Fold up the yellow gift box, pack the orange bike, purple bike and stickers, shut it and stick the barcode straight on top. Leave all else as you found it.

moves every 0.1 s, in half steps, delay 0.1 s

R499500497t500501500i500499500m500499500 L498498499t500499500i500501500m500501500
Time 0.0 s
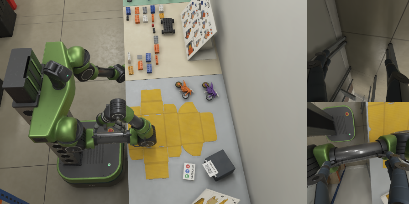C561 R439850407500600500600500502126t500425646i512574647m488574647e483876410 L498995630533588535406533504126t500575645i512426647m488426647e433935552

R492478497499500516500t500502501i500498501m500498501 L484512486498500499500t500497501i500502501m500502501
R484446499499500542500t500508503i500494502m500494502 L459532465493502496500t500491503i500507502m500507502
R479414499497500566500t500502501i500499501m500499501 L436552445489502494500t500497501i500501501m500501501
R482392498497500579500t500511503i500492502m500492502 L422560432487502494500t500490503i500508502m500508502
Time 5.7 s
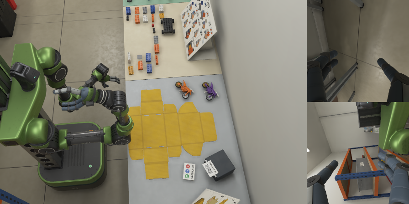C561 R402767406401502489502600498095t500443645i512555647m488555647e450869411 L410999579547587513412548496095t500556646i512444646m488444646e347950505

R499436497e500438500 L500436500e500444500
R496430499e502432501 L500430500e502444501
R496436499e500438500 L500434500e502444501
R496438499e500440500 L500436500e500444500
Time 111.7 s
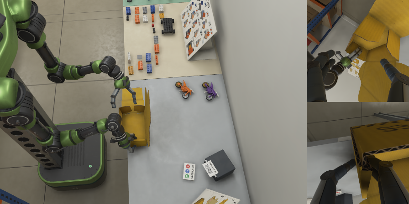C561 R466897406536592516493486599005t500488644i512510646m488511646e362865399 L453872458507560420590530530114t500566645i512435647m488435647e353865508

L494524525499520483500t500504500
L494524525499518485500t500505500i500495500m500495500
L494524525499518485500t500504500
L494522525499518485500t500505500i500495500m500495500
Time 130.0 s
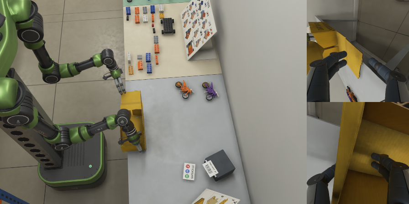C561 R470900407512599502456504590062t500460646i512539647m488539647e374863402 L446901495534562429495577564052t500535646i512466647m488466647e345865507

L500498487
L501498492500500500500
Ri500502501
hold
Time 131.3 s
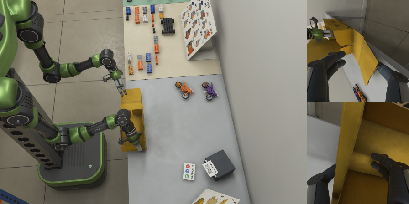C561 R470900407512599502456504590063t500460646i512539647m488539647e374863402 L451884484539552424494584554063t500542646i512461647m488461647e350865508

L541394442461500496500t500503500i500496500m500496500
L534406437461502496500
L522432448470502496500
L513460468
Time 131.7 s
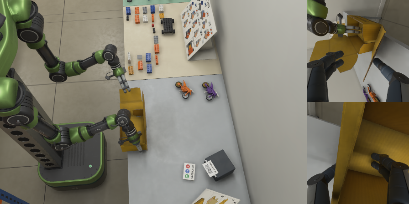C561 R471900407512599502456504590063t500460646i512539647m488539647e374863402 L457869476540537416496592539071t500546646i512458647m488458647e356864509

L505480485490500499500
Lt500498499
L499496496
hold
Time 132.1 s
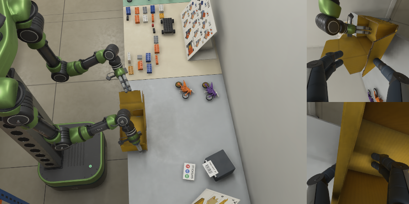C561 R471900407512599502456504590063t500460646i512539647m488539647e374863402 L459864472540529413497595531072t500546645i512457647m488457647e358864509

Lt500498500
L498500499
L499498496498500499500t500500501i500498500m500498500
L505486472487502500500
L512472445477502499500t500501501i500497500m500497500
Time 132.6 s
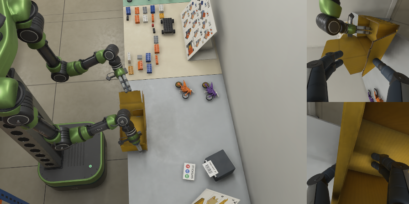C561 R471900407512599502456504590063t500460646i512539647m488539647e374863402 L459864472540529413497595530072t500545645i512456647m488456647e358864509

L514468420469502498500t500501500i500498500m500498500
L512476413463502496500i500499500m500499500
L505506441455502496500
L501536477449500496500t500499500i500501500
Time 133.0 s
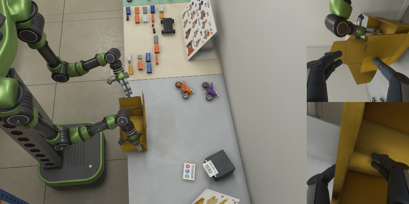C561 R471900407512599502456504590063t500460646i512539647m488539647e374863402 L461859460539513409499599514075t500546646i512455647m488455647e358864508

L498562506448498497500t500496500i500503500m500503500
L499574516454498497500t500499500i500501500m500501500
L497578514469498498500
L498578506486498497500t500502500
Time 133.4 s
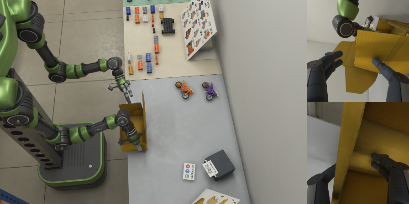C561 R471900407512599502456504590063t500460646i512539647m488539647e374863402 L461868460539488409501599487070t500543645i512456647m488456647e353865508

L499568496508498501500t500503500
L500556487527500503500
L500536481543500504500
L499518477553500505500t500503500i500498500m500499500
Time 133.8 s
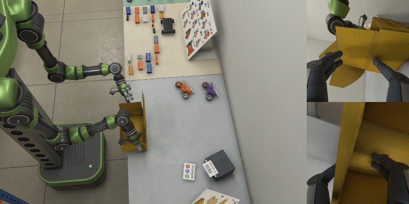C561 R471900407512599502456504590063t500460646i512539647m488539647e374863402 L461879459539492408501600491072t500545645i512456647m488456647e353865508

L501502473562500504500t500503500
L502492469568500506500i500499500
L502490469572500505500t500500501i500501500
L504490470572500505500t500499500i500501500
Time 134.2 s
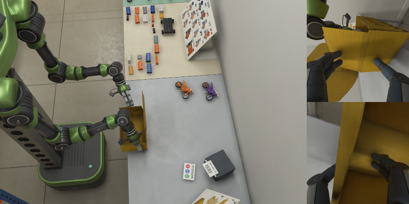C561 R471900407512599502456504590063t500460646i512539647m488539647e374863402 L461881455538523411497597524076t500548645i512454646m488455647e356864507

L503496472574500506500t500495500i500503500m500503500
Ri500504501 L503500472574498506500t500491499i500506500m500507500
L503508473574498506500t500484498i500512499m500513499
L502516475573498503500t500485498i500513499m500513499
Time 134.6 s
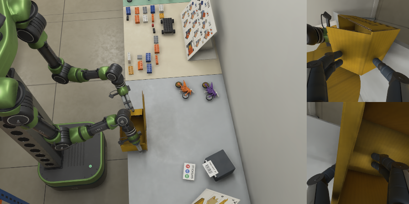C561 R471900407512599502456504590063t500460646i512539647m488539647e374863402 L462881451537558427494580560066t500541645i512457646m488459647e365863503

L501524477573500501500t500503500i500501500m500498500
L499530478572500499500t500504501i500500501m500496501
L498534480569500496500
L497538484563500494500t500500501m500501500
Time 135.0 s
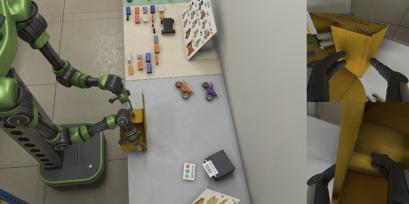C561 R471900407512599502456504590063t500460646i512540646m488539647e374863402 L462886449537582455493550586060t500539645i512461646m488463647e372861495

L498534493551500494500t500493500i500505500m500506500
L496530499537498496500t500493499m500506499
Ri500503501 L497524503527498496500t500494499i500505499
L499524504522498497500t500495499i500506499m500504499
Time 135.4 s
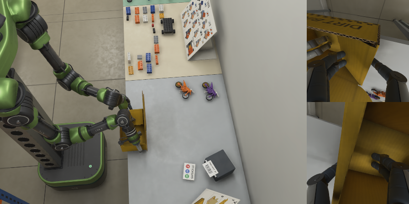C561 R471900407512599502456504590063t500460646i512540646m488539647e374863402 L462891448539590479494525597052t500535645i512464646m488467646e374860490

L498522506516498497500t500495500m500504500
L498520506511500499500t500496500i500505500
L497516508508500501500t500496500i500504501m500503500
Ri500503501 L499516508506500502500t500496500i500505501m500503500
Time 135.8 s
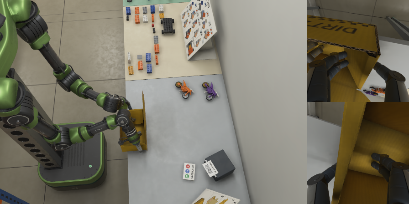C561 R471900407512599502456504590063t500460646i512540646m488539647e374863402 L462894449540591487493517598044t500530645i512468646m488471646e374860489

Lt500496500i500505500m500503500
Lt500496500i500506500m500504500
L499504504502500501500t500495499i500506499m500505499
Ri500502502 L499502502t500494499i500507499m500505499
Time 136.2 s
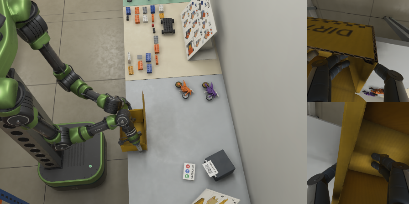C561 R471900407512599502456504590063t500460646i512540646m488539647e374863402 L462896450540591489493515599036t500526645i512472646m488475646e374860489

Lt500493499i500507499m500506499
Lt500493499i500507499m500506499
Lt500492498i500507499m500506499
Ri500503501 Lt500491498i500507499m500506499
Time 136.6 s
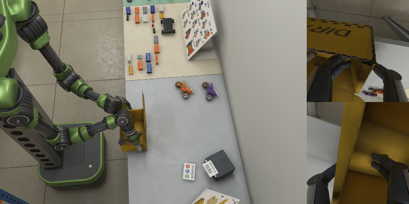C561 R471900407512599502456504590063t500460646i512539647m488539647e374863402 L462896450539591490493514599029t500524645i512476646m488479645e374859489

Lt500490498
Lt500489497i500506499m500505499
Lm500505499
Lt500493498i500502500m500502500
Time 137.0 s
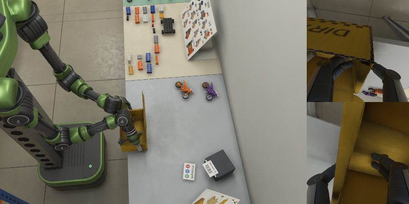C561 R471900407512599502456504589062t500459646i512539647m488539647e374863402 L462896451539591490493514599023t500522644i512481645m488483645e374859489

Lt500496499i500499500m500500501
Ri500504500 Lt500497499i500498500m500499500
Lt500498500i500498500m500499500
Lt500499500i500498500m500498500
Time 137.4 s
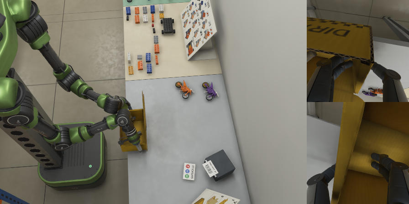C561 R471900407512599502456504590063t500459646i512539647m488539647e374863402 L462896450539591490493514599025t500523645i512479646m488481646e374859489

Lt500497499i500500501m500499500
Lt500493499i500502500m500502500
Lt500486496i500509498m500508498
Lt500479492i500515495m500514495
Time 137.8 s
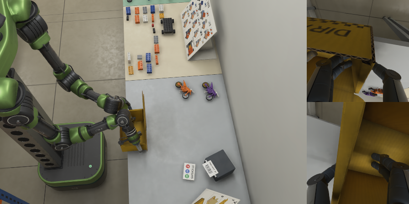C561 R471900407512599502456504590063t500459646i512540646m488539647e374863402 L462896450539591490493514599027t500523645i512478646m488481646e374859489

Lt500479491m500514495
Ri500504502 Lt500481493m500512496
Lt500484494i500509497m500510497
Lt500485495i500508498m500508497
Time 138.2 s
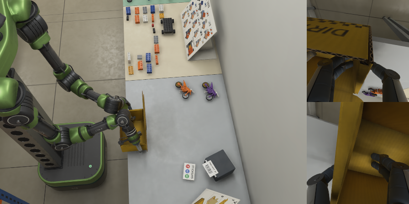C561 R470900407512599502456504589063t500459646i512538646m488539647e374863402 L462896451539591490493514599020t500520644i512482645m488484645e374859489

Lt500487496i500506498m500507498
Ri500505502
hold
Lt500478491i500513496m500513495
Rt500501500i500506501 Lt500474488i500515494m500516493
Li500516494m500517493
Lm500516494
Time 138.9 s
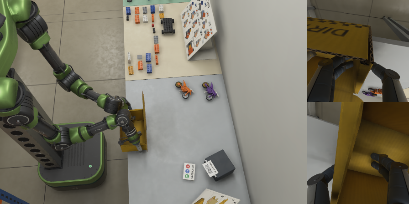C561 R470900407512599502455504589062t500459646i512538647m488539647e374863402 L462896451539591490493514599019t500520644i512483645m488485645e374859489

Ri500507501 Lt500475489i500514495
hold
Lt500476490m500514494
hold
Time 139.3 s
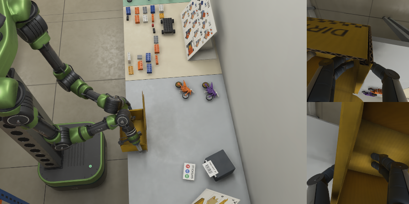C561 R471900407512599502455504589062t500459646i512539647m488539647e374863402 L462896451539591490493514599017t500519644i512484645m488486645e374860490

Ri500507501 Li500512496
L497502501500500500500t500474488i500514495m500515494
Ri500508501 L496508507504498501500
L494510511m500516494
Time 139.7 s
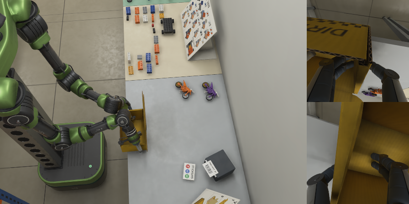C561 R471900407512599502456504589063t500459646i512539647m488539647e374863402 L462896451539591491493513599016t500518644i512485645m488486644e374860490

Rt500501500 Li500514494m500516493
L493510508499500502500
L493508508
Rt500499500 L493508508497500501500
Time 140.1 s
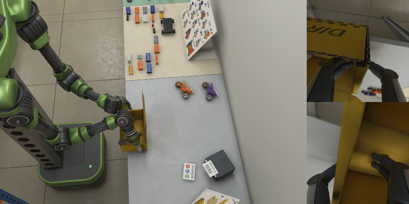C561 R471900406512599502456504590062t500460646i512540647m488539647e374863402 L462896451539591491492513599015t500516644i512483645m488484645e373860490

L493508508497498501500t500478490i500516494m500519493
hold
hold
hold
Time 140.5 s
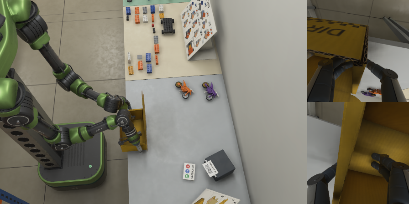C561 R471900406512599502456504590063t500459646i512540647m488539647e374863402 L461896452540591490492515599015t500516643i512483645m488484645e373860491

R499462497i500506501
R498418493
R501376492i500501500
R497360495501502498500t500501500i500501499m500499500 L496508505
R494366511514508503500t500505499i500497499m500497499
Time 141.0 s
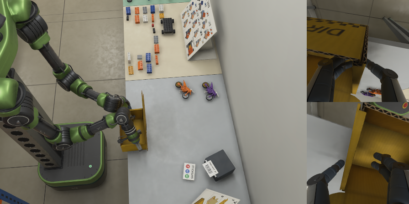C561 R471888405512599501456504590066t500459646i512545647m488539647e378862403 L461896452540591490492515599015t500516643i512483645m488484645e373860491

R490382530530514504500t500499500i500496500m500501500
R486418554546518501500t500498500i500496500
R484452573559520494500
R485484588569524496500
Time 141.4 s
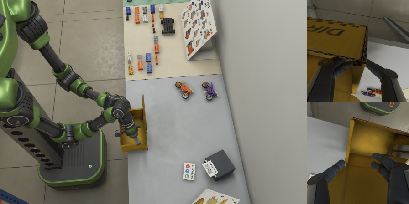C561 R469870411513598517462489592064t500459645i512541647m488540647e384861403 L461896452540591490492515599015t500515643i512483645m488484645e373860491

R492504601575526498500t500499500m500501500
R501524610573530510500
R511540618568530518500
R513560614553524524500
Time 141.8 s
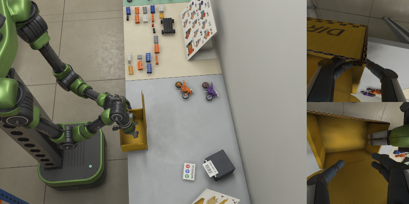C561 R469871427517584551476454585065t500458645i512541647m488540647e382861402 L461896452540591490492515599015t500515643i512483645m488484645e373860491

R508572602536518525500 Lt500480490i500517494m500520492
R503560573520510517500
R500540544509506509500
R499520523
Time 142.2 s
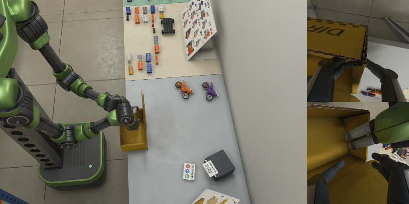C561 R470881442513575565490436576065t500458645i512541647m488540647e383861404 L461896452540591490492515599015t500516643i512483645m488484645e373860491

hold
R499502504
hold
hold
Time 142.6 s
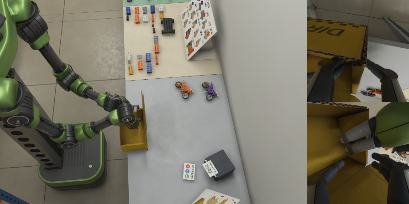C561 R470882444513574566492435575065t500458645i512541647m488540647e383861404 L461896452540591490492515599015t500516643i512483645m488484645e373860491

L496506507495500503500
L495504509489498503500
L496502511487498502500
L496500511487498502500
L497500508489498501500
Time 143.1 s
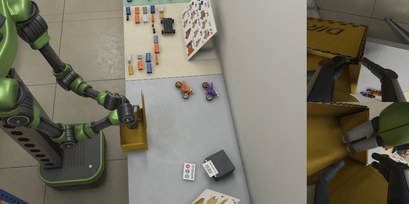C561 R470883444513574566492435575065t500458645i512541647m488540647e383861404 L461896453539591486491519598013t500515643i512485645m488485644e372861492

hold
L497500501t500480491m500519492
hold
hold
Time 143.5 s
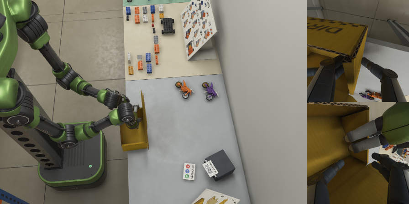C561 R470882444513574566492435576065t500458645i512541647m488540647e383861404 L461897454539590482490524597009t500514643i512488644m488487644e371861494

hold
Lt500481491i500512495m500518492
Lt500486495i500508498m500514495
R497500501500498500500 Lt500492498i500504500m500510497
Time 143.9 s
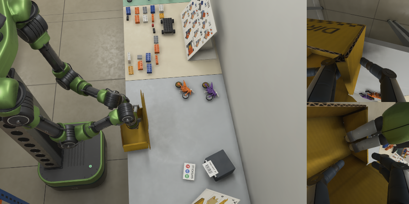C561 R470882444513574566492435576065t500458645i512541647m488540647e383861404 L461897454539590482490524597004t500511642i512490643m488490643e371861494

R494504504500492500500 Lt500495499i500502500m500509497
R492508506500488500500 Lt500496499i500501499m500508497
R492514506500488500500 Lt500497499i500501499m500507497
R495518503 Li500502499m500508497
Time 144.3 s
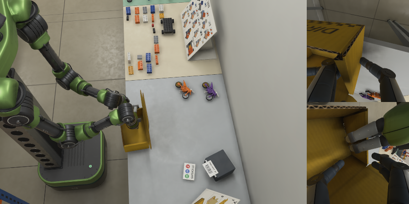C561 R469883445510574566489435575065t500458645i512541647m488540647e383861404 L461897453539590482490524597006t500512643i512489645m488489644e371861494

R496520501 Li500502500
R499520497 Lt500496499
R500520494 Lt500497500i500501500m500507498
R501520492 Lt500498500m500506498
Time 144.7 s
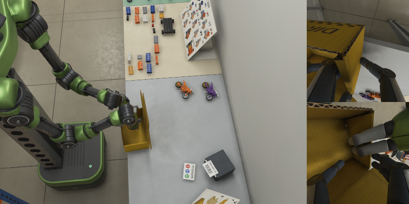C561 R469887445509574566487435575065t500458645i512541647m488540647e382861403 L461897453539590482490524597006t500512644i512489645m488489645e371861493

R499518491 L497500501504498501500
R499518491 L498500499510494501500m500507498
R498520493 L498500499513494498500t500498500m500506498
R498520493i500492500 L498500499512496496500
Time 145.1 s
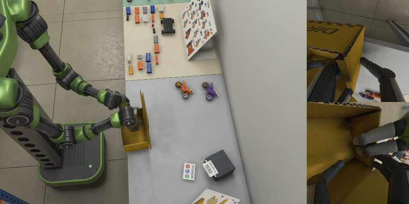C561 R469888443509574567487434574070t500458645i512548646m488544647e381861403 L461896453539591485489521597007t500512644i512488645m488489645e372860492

Ri500488500m500495500 L498500499508498496500
R497516497i500485500m500493500 Lt500499500i500500501m500505499
Ri500483500m500491500 Lm500504499
Ri500481500m500490500 Li500499500m500503499
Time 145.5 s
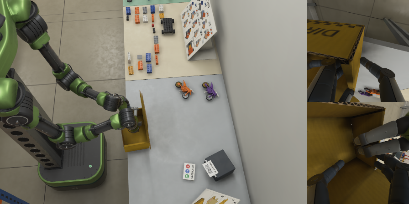C561 R469889443509573568486433573073t500458645i512551646m488547647e381862402 L461896453541591489488517598007t500512645i512488646m488489646e372860492

Ri500479500m500489500 Lt500501500m500502499
Ri500477500m500487500
Ri500475499m500486499
Ri500474499m500485499 Lt500498500i500501500m500502500
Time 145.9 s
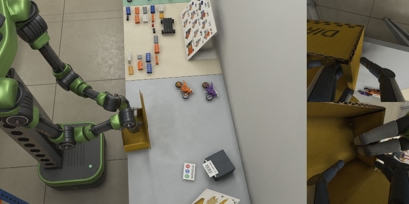C561 R469889443509573568486433573072t500458645i512550646m488546647e381862402 L461897453541591490488517598009t500513645i512487646m488488646e372860492

Ri500473498m500485499
Ri500472498m500485499
Ri500471498m500484499 L502500501m500503499
Ri500471498m500484499
Ri500470497m500484499
Ri500469497m500484499
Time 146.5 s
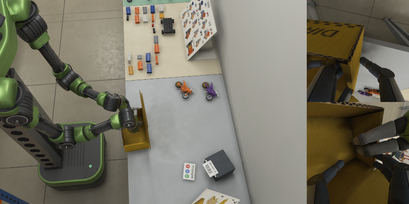C561 R469889443509572568486433573069t500458645i512546646m488543647e381862403 L461897454541591490488517598008t500512645i512487646m488488647e372860491

Ri500468496m500483498 Lt500501500m500502499
R497518497i500468496 Li500500501
Ri500467495m500483498 Lm500502500
Ri500466495
R496514499i500465495m500483498 Lt500497499i500502499m500504499
R496506501 Lt500496499i500503499
R496496505i500464494m500483498 Lm500505499
R495486509m500485499 Lt500496499i500504499m500506498
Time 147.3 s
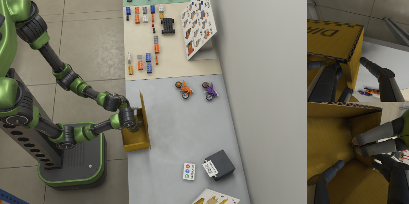C561 R469888443509572569486433573066t500458645i512544647m488540646e381862403 L461897454541591490488517598007t500512645i512488646m488488647e372860491

R495472509 Lt500495498i500504498m500507497
R497458503m500505501 Lt500495498i500505498m500508497
R496436486497500495500i500477493m500513501 Lt500494497i500507497m500509496
R495410465501500485500i500485495m500513501 Li500508497m500511496
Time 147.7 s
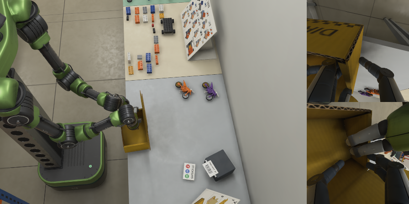C561 R469884445509574567487434574049t500458645i512519644m488530646e383861403 L461897453541591490488517598005t500510644i512488646m488487647e372860491

R491404438501500479500i500517503 Lt500496498i500505498m500507497
R486418409501500479500i500526505 Li500504499m500507498
R484444383499500483500i500524504
R483468368498500487500i500514502m500501500
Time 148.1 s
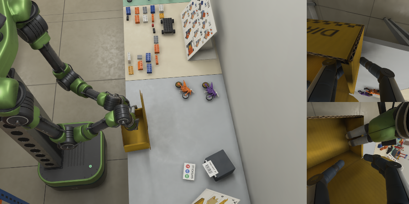C561 R468870434516572567481436574060t500458645i512531646m488540646e381862400 L461897453541591490488517598006t500511644i512489646m488488647e372860492

R481484361497500491500
R481492361494500494500i500503500
R482494359493502496500
R480496358492502497500
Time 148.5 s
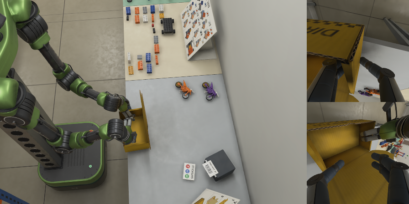C561 R466867415520572566478437575065t500458645i512540647m488540646e379862396 L461897453541591490488517598005t500511644i512489646m488489647e372860492

R482498382 L503500503
R487498424 L511500504
L524500504
L537500504500502500500
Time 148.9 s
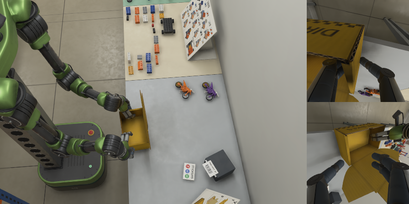C561 R464867394521574564478440577065t500458645i512541647m488540646e379862392 L462897453540591490488517598005t500511644i512489646m488489647e373860491

R498498499498500499500 L551500504
L563500506500504500500
L574500506500504500500t500494498m500507497
L580500508500504500500t500493497i500504498m500508497
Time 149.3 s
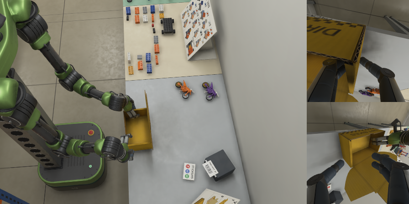C561 R464867394521574564477440577065t500458645i512541647m488540646e379862392 L470897454540591489489516598005t500511644i512489646m488489647e380857489

L576500506500504500500t500494498m500507497
L567500508i500504498
L557500506499504497500t500495499i500503499m500506498
L545500504t500495498
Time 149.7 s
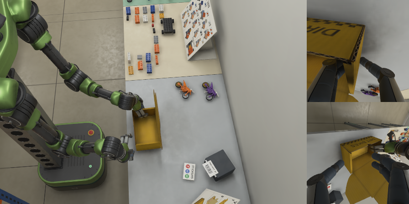C561 R464867394521574564477440577065t500458645i512541647m488540646e379862392 L481897455540591489491516598005t500511644i512489646m488489646e386854487

L530500504t500497499i500502500m500504499
Lt500500499i500501500m500501500
L506500502500500500500t500502500i500499500m500499500
Lt500503500i500497500m500497500
